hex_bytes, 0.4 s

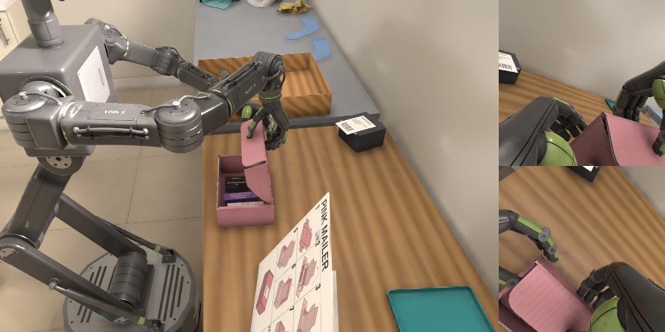R 10 657 943, -53 84 -10, 83 54 14, 45, tips 15 15 124, 21 75 125, 4 75 125, -13 70 122, -27 73 109. L 10 695 1028, 9 33 -94, -100 5 -8, 42, tips 15 -18 124, 21 -74 125, 4 -74 125, -12 -75 122, -27 -77 109. Base. Camera 1639, -2 62 78, 100 3 0

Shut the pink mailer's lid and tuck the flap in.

801805800800800800B117F57F08008008008007FF7ED7F48008008008008008007967F06577E17EB7FD95D7FA7E9802800800800800800800800800800800800800800800800
